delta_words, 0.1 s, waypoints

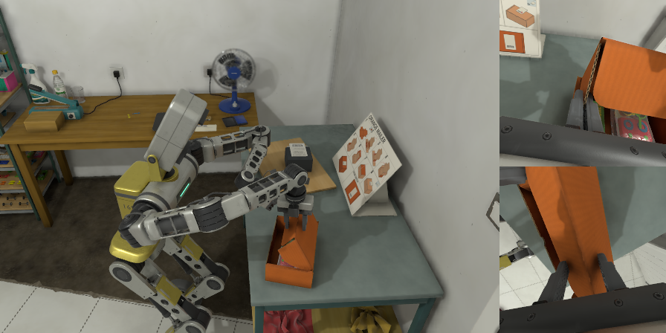R 156 932 945, 8 100 -2, 96 -8 -25, 46. L 161 985 1093, 86 47 -20, -23 0 -97, 2. Base. Camera 1131, 0 59 81, 100 0 0

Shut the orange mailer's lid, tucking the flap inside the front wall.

R right 4 down 9 near 1 tipright 1 close 7 L down 1 near 2 tipleft 2 close 2 B500500500
